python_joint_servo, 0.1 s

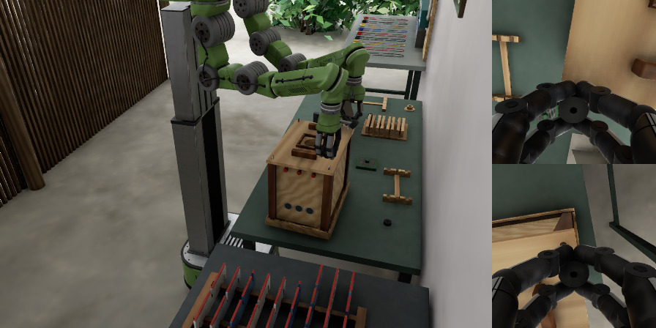R joints 19 -4 90 22 127 137 -150, 521 -355 359, 1 -2 -100, -20 -98 2, 0, tips 19 -7 146, 18 8 146, -18 7 146, -18 -7 146. L joints -27 29 24 64 110 160 142, 551 -44 331, 0 0 -100, -100 -10 0, 0, tips 19 8 146, 18 -6 147, -18 -8 146, -18 6 147. Torso joints 829. Base. Camera 691 -1559 1085, -30 79 -54, 94 33 -4
right.servo_j([0.333, -0.064, 1.562, 0.388, 2.225, 2.383, -2.610])
right.gripper.move(0.000)
right.move_thumb(0.019, -0.007, 0.146)
right.move_index(0.018, 0.008, 0.146)
right.move_middle(-0.018, 0.007, 0.146)
right.move_ring(-0.018, -0.007, 0.146)
left.servo_j([-0.474, 0.503, 0.424, 1.120, 1.915, 2.787, 2.485])
left.gripper.move(0.000)
left.move_thumb(0.019, 0.008, 0.146)
left.move_index(0.018, -0.006, 0.147)
left.move_middle(-0.018, -0.008, 0.146)
left.move_ring(-0.018, 0.006, 0.147)
torso.move(0.829)
base.move(0.000, 0.000, 0.000)

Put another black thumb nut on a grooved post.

right.servo_j([0.318, -0.044, 1.497, 0.390, 2.283, 2.333, -2.647])
right.move_thumb(0.019, -0.005, 0.145)
right.move_index(0.018, 0.003, 0.144)
right.move_middle(-0.018, 0.003, 0.144)
right.move_ring(-0.018, -0.003, 0.144)
left.servo_j([-0.475, 0.500, 0.428, 1.120, 1.912, 2.791, 2.482])
left.move_thumb(0.018, 0.005, 0.145)
left.move_index(0.018, 0.000, 0.144)
left.move_middle(-0.018, -0.003, 0.144)
left.move_ring(-0.018, -0.001, 0.144)
